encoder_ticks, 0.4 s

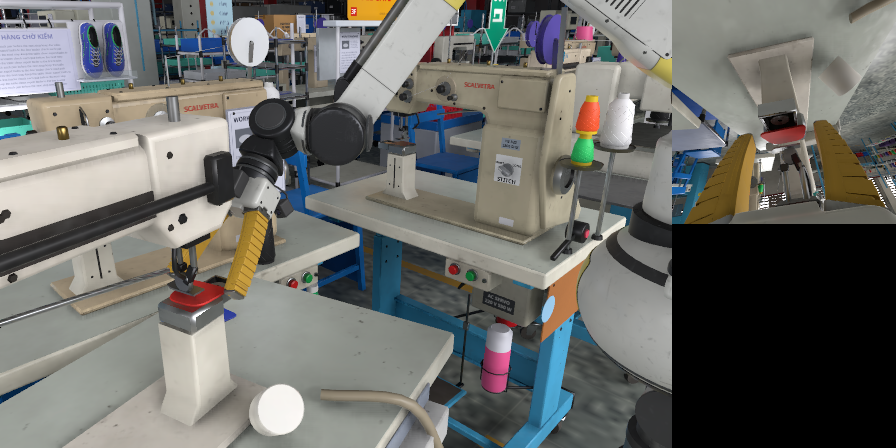R joints -33 56 144 43 77 -77, 496 508 972, -18 68 -71, -97 -26 0, 85. Torso joints 228. Camera -91 836 1308, 66 -66 -36, -71 -71 0
1675,2680,3691,2542,2929,1170,85,228

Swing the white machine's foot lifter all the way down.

1694,2669,3695,2546,2942,1156,85,228
